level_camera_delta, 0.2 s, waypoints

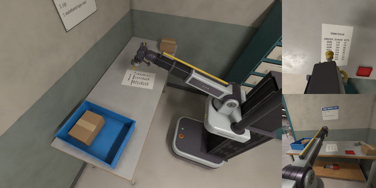R -62 750 854, -37 92 14, -8 -19 98, 40. Camera 943, 0 79 62, 100 0 0

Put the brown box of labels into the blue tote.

R532500547500509500500
